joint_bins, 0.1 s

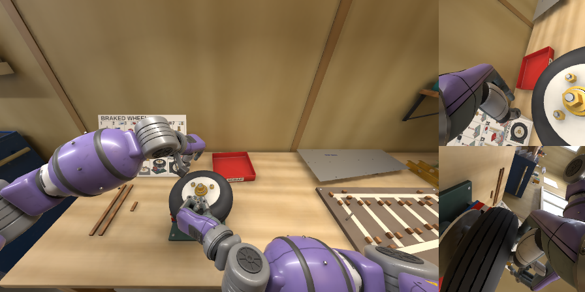R joints 64 31 -84 133 -25 -61 -12, 429 63 988, 97 0 -24, 0 100 1, 1, tips 15 36 123, 16 58 125, 6 45 63, -10 43 56. L joints 89 41 -64 115 40 -75 21, 556 95 1028, 32 23 -92, -75 65 -11, 9, tips 15 -30 125, 15 -64 125, 6 -44 74, -10 -40 66. Torso joints 454. Base. Head 0 34. Camera 166 0 1358, 82 0 -57, 0 -100 0

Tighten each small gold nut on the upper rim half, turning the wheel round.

128 128 128 128 128 128 128 0 128 128 128 128 128 128 128 128 128 128 128 128 128 128 128 128 128 128 128 24 128 128 128 128 128 128 128 128 128 128 128 128 128 128 128 128 128 128
